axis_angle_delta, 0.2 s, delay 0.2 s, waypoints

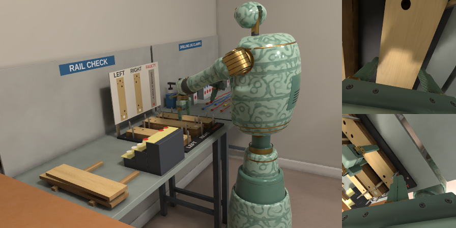R 371 -174 146, 19 39 -90, -39 -81 -43, 0. L 503 -40 44, 0 0 -100, 1 -100 0, 91. Base. Camera -456 1500 623, 54 -79 -29, -83 -55 -6

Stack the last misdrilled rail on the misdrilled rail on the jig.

right position: -0.1 0.4 0.0; rotation: 0.75 -0.47 -0.46 0.2
left position: 0.0 0.0 -0.3; rotation: -0.24 -0.17 -0.96 0.5; gripper: 8.1
base: 0.0 0.0 0.0
